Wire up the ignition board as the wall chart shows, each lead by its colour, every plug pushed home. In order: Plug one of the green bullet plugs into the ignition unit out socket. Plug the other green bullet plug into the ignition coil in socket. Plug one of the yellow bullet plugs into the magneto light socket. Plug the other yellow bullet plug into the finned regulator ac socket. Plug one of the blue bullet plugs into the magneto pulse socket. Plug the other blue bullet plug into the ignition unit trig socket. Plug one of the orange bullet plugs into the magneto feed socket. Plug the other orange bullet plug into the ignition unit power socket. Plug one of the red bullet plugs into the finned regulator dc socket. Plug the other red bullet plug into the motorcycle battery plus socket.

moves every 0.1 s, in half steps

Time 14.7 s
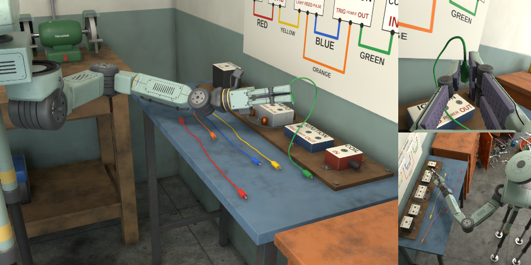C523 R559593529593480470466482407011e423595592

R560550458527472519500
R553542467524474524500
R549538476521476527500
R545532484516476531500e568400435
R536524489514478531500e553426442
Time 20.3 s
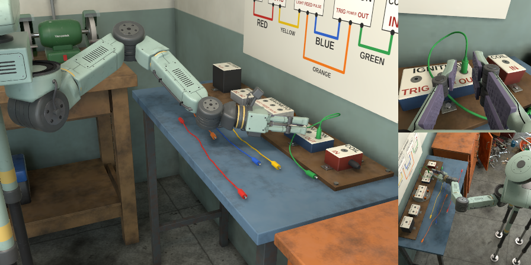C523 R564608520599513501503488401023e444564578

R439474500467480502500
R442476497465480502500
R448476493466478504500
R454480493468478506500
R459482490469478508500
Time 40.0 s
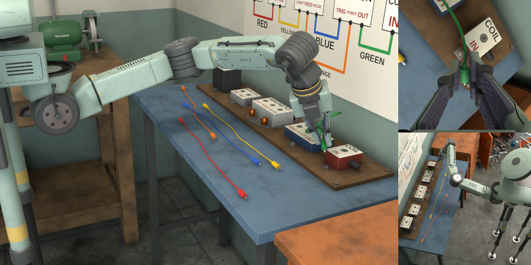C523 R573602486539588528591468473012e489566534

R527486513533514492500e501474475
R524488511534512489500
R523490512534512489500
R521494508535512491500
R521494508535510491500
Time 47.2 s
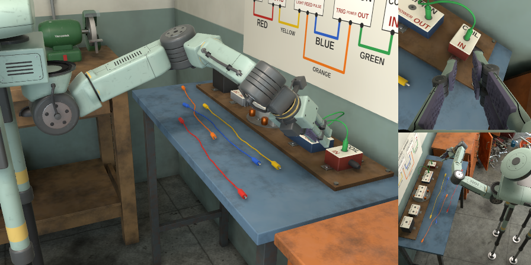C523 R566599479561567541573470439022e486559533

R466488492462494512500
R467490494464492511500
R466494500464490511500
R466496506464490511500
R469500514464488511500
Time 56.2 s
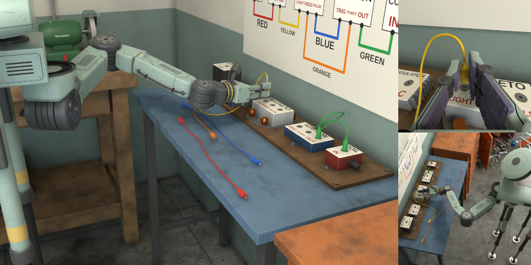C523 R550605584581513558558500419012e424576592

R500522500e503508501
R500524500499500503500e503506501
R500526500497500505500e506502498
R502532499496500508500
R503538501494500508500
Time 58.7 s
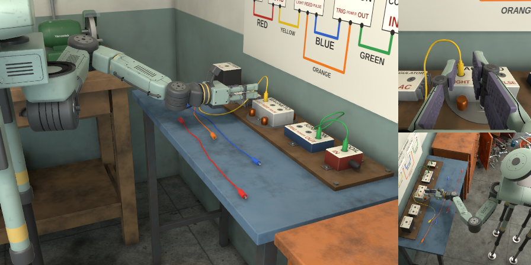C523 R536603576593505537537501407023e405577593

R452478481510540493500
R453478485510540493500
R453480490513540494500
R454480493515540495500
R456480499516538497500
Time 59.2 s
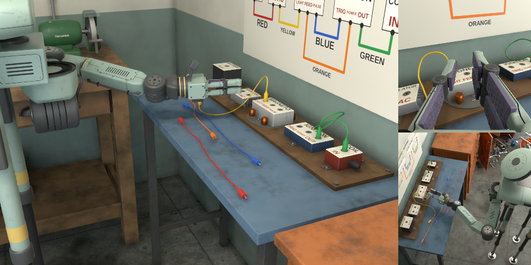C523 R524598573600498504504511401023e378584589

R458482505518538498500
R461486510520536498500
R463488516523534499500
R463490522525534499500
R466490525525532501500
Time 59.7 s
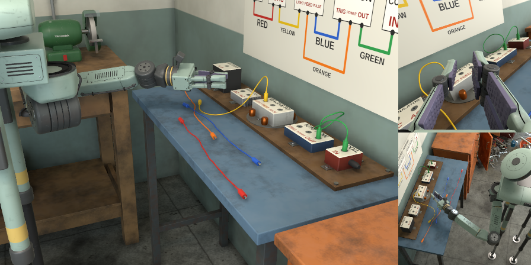C523 R514594576596500473474530408023e366607583

R469494528525530501500
R472496532528530502500
R473498536528530502500
R474500537530528503500e533488517
R476502539530528503500e531474520
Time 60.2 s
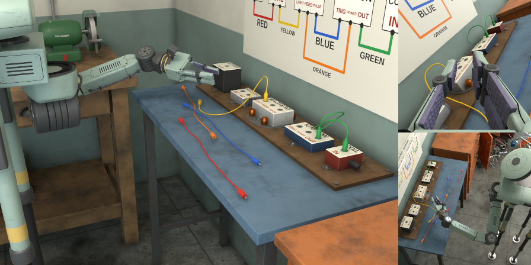C523 R507593586586512450452550428023e372613585

R480504542531526505500
R481506546530524509500
R483508545533524511500
R484508543531522513500
R486510544532520515500
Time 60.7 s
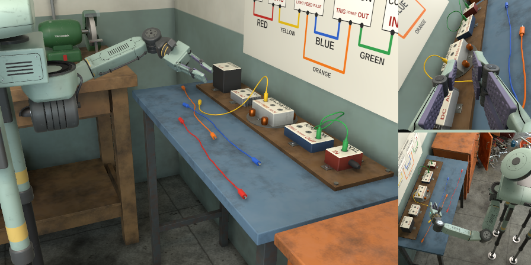C523 R502595597572534439434562457023e382602590

R488512542531518518500
R489512539531516520500
R489514539532514523500
R490514536532510523500
R493514531533508525500
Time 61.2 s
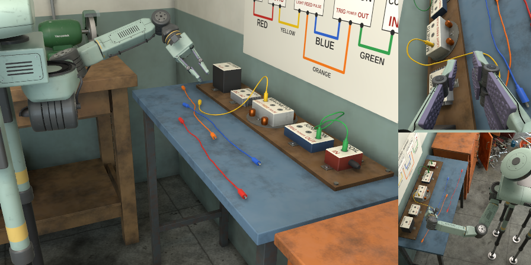C523 R499598607555562444419557483023e392587593

R494516529533508525500e529438499
R496514526531506526500e528436495
R495516525531502526500e524444495
R496516520532502528500
R497516518531500526500
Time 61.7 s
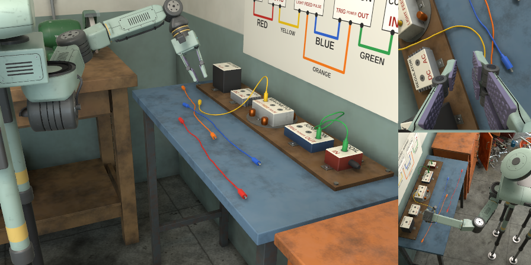C523 R498602614536586464408539500023e399573592

R500516515533498525500
R500516513533498525500
R500516508533498525500
R500518506531496524500
R500518506531494526500
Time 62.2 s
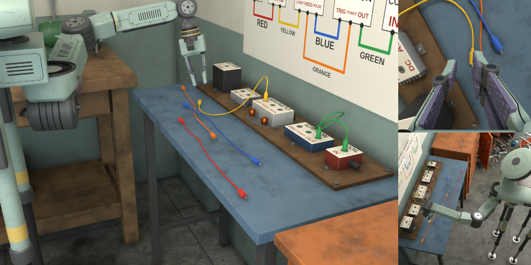C523 R498607617516598491402517506023e404562590

R501518504533496525500e527480494
R502518499533496525500e528486495
R502514499524498518500
R502506499513498508500
hold
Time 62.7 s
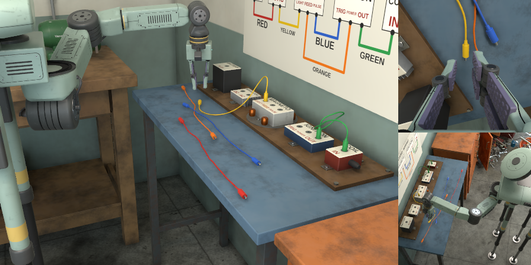C523 R498610617501599512400500505023e410557588

hold
R500522492500500500496
R497546484
R497560484
R499554490
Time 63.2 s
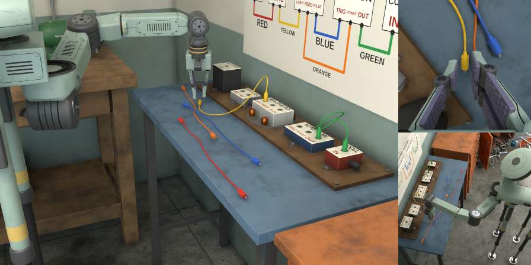C523 R498619614501599512400500504019e409560589

R500540494
R499526498
R500512500
hold
R506500498
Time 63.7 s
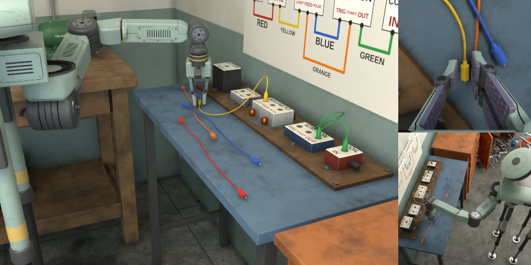C523 R498624614501599512400500504019e408563590

R510500499
R513500500
R513502500
hold
R504504499
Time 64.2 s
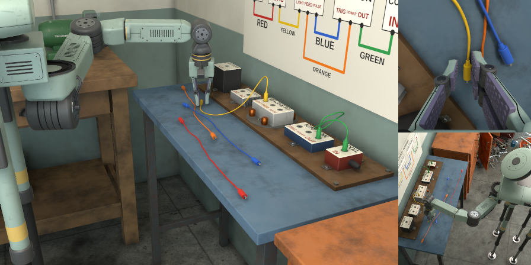C523 R500623614501599512400500504019e411563590

R502508499
R502510499
R502512499
R502510499498500501481
hold
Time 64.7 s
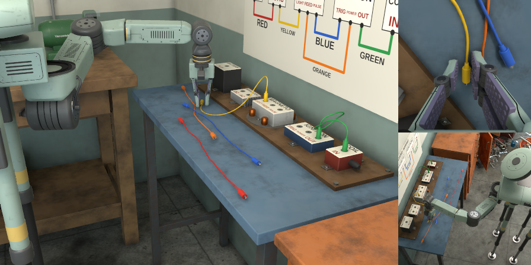C523 R500625614500599512400500504017e411563590

hold
R500500500
hold
hold
hold
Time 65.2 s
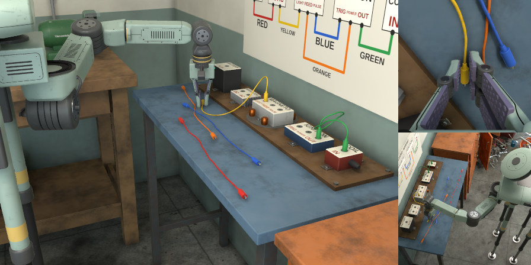C523 R500625614500599512400500504012e411564590

hold
R500496500
R500476500
R500456500
R500462500
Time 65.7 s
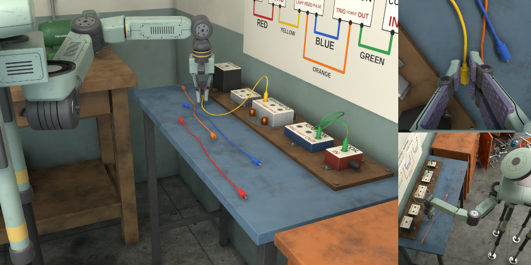C523 R500619614501599512400500504012e411562590

R500484500
hold
hold
R501490502484498497500
R501480504471494494500
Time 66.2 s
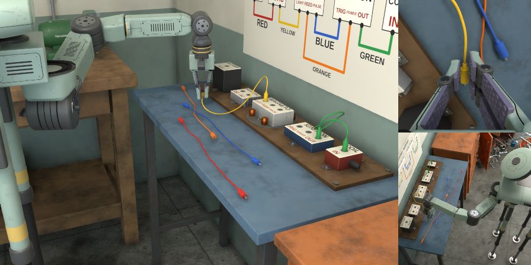C523 R501617614502600505400501503012e412561589

R502476506462492493500
R504478505462492491500
R504478505463490489500
R506478505464490486500
R506478505466488485500
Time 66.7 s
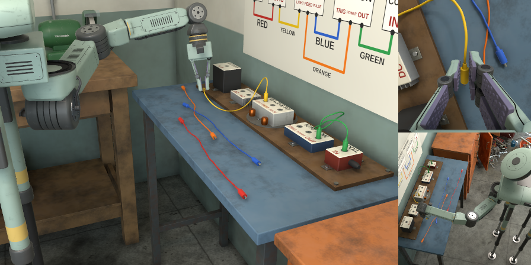C523 R502611615512595473401510493012e415568591

R508480504466488485500
R507480502467486483500
R509480501467486481500
R509482501469484480500
R513482502469484480500
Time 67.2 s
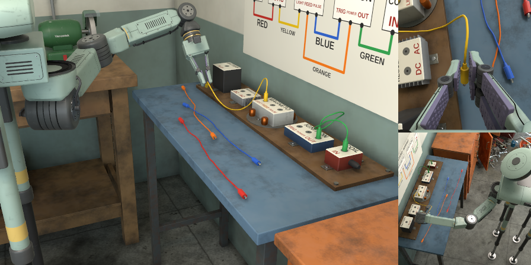C523 R504606616531581449405521476012e415576593

R513484500471482480500
R515484500473480479500
R515484500474478477500
R516484499474478479500
R516486499476476478500
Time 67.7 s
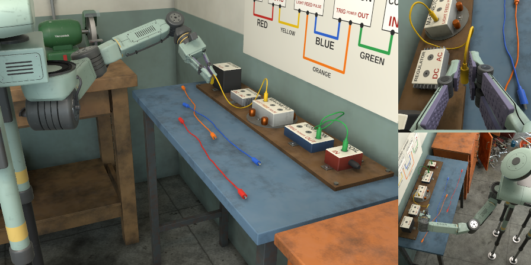C523 R508602615554559440417529453012e409586594

R518486497476476478500
R518488497476476478500e453540498
R520490496479474479500e455542497
R522492495479472479500
R524490495479472481500
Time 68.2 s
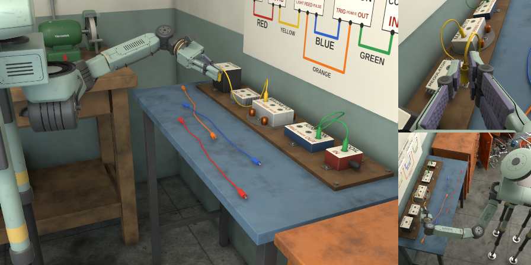C523 R513599614577536446436531430012e397597594

R525494494479470481500
R528494495482468483500
R528496495483468484500
R529498493483468484500
R531502492481466487500
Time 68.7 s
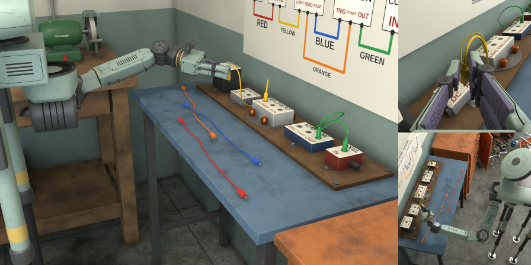C523 R521598613593516467463525410012e388609591

R532502494482466489500
R536506495483466493500
R541510496483464493500
R542514495482464497500
R542518495481466500500
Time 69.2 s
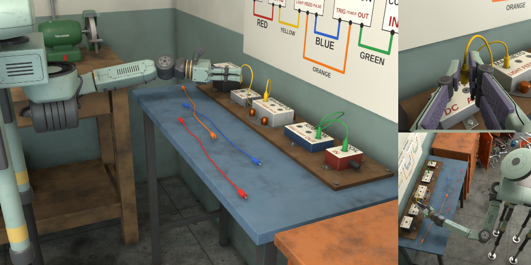C523 R531601611600508495494511401012e383607590

R546526498481468506500
R544530501480470508500
R528520504487480506500
R509508503495490504500
hold
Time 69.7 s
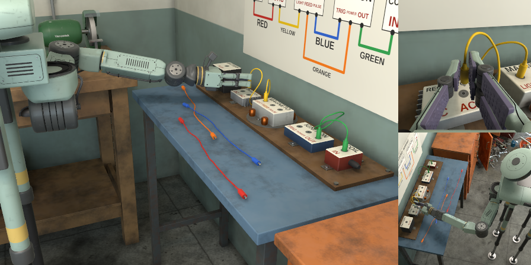C523 R538605611599512512512500401012e389581592

hold
R500506500
R499514503
R497518503
R499518503501500497500
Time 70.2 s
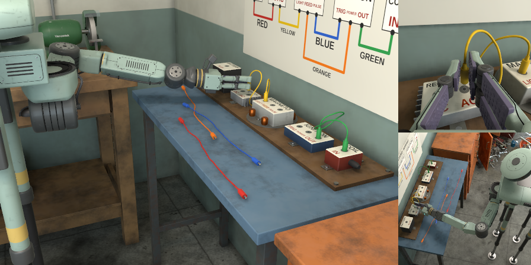C523 R538608611599513511512500401012e389582592

R500520500
R500522500500500500500
R500522500499500503500
R501526502500500506500
R503534501499500509500
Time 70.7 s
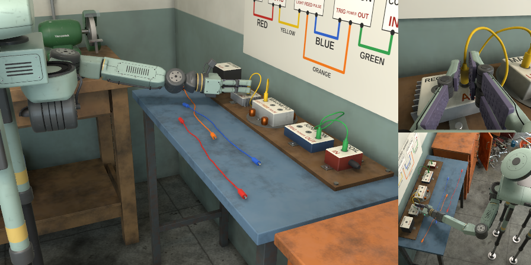C523 R538611611599512512512501401012e389587593

R503538501
R501538502499502509500
R500528500
R500512500497500505500
R498498501498500501500
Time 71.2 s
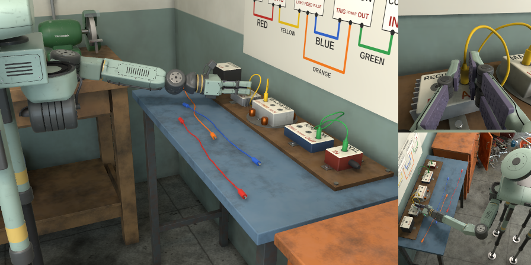C523 R538612611599512511511500401012e390588593

R498494501
hold
hold
R498494501499500498511
hold
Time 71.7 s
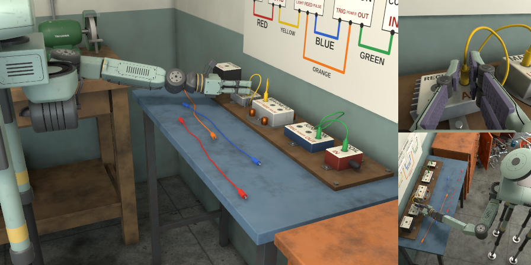C523 R538612612599512511511500401016e389587593

R498496501500500500500
hold
R491500499
R472496496
R444484494500506500500
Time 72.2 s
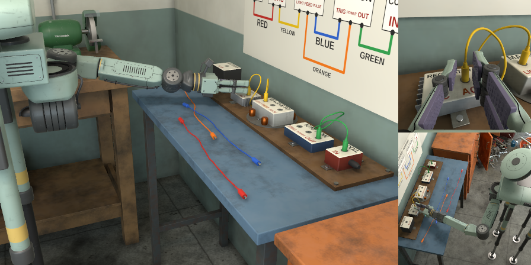C523 R534611611599512511511500401023e387587592

R420470491498516501500
R403462492499524503500e410582465
R395458493499528504500
R393456493499532504500
R396460495500534506500
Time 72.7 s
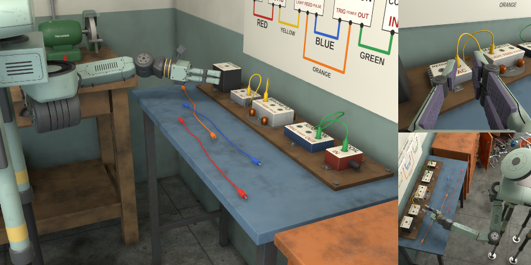C523 R509601609598516489489499401023e366602584

R401464497501538510500
R411468496504538513500
R426476498507538515500
R439482500509538516500
R453488502512536517500
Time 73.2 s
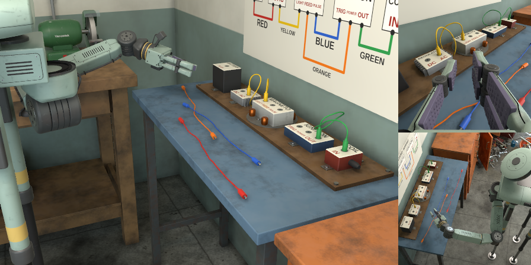C523 R488594609587529460458501409023e363601582

R463492503514534519500
R474498504517532520500
R483502505517530520500
R489506505519528521500e549444522
R493510504520526523500e548440519
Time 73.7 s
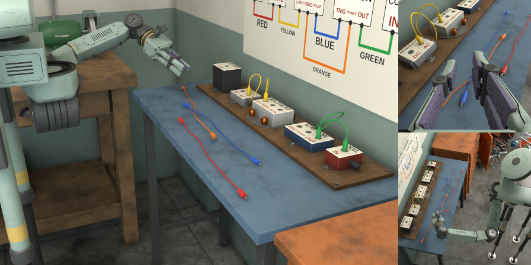C523 R483594611568550446436504424023e373589588

R497510503522524524500
R501512502522522524500
R503514503525518526500
R505516503525516526500
R506516500527516525500
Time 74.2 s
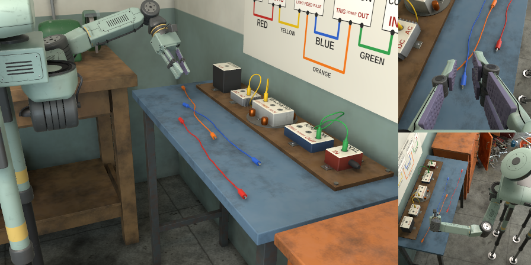C523 R483597612546572448423503436023e384576590

R506516500527514525500
R506516500527512527500
R506516500529508525500
R506518500531506524500
R506520498531506524500
